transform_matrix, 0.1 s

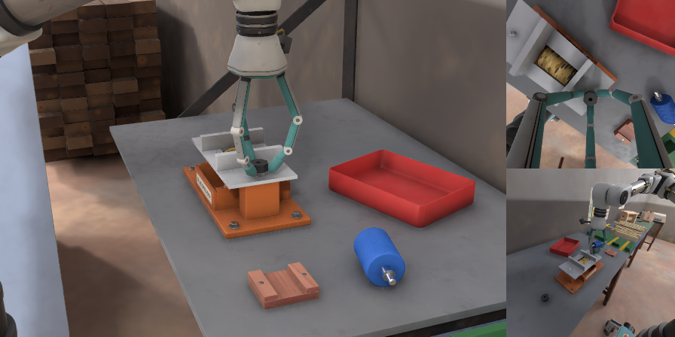R 484 -46 895, 0 0 -100, 29 -96 0, 27, tips 0 -21 200, 16 10 200, -17 9 200. Camera 270 -1012 1297, 19 90 -38, 98 -21 -2
matrix: 0.956 0.293 -0.001 0.484 0.293 -0.956 0.004 -0.046 0.000 -0.004 -1.000 0.895; gripper: 0.027; thumb: 0.000 -0.021 0.200; index: 0.016 0.010 0.200; middle: -0.017 0.009 0.200

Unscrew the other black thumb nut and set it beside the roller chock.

matrix: 0.675 0.738 -0.004 0.484 0.738 -0.675 0.004 -0.046 0.000 -0.005 -1.000 0.895; gripper: 0.009; thumb: 0.000 -0.008 0.196; index: 0.003 0.001 0.194; middle: -0.003 0.002 0.194
